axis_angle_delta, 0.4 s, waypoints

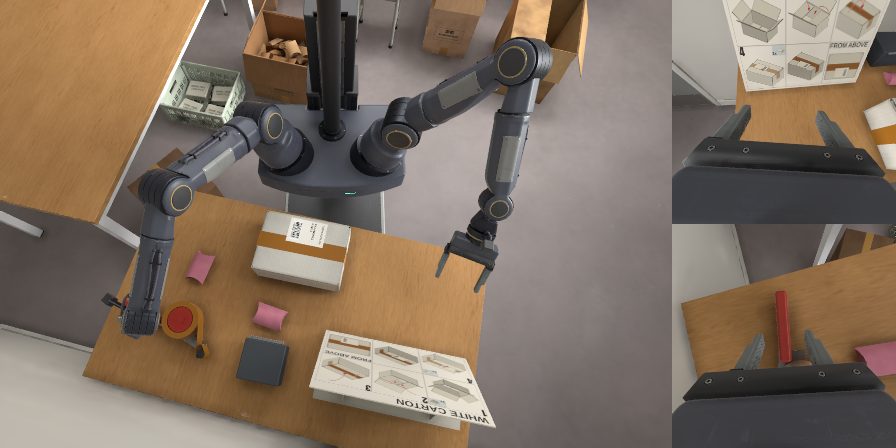R 554 -539 91, -19 -44 -87, -92 39 0, 58. L 478 337 212, 69 -28 -67, -37 -93 0, 94. Base. Camera 698 28 1226, -35 -1 -94, -1 100 -1

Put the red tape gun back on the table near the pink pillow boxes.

right position: 0.2 0.5 7.2; rotation: 0.17 0.76 -0.63 0.2
left position: 0.0 0.0 0.0
base: 0.0 0.0 0.0
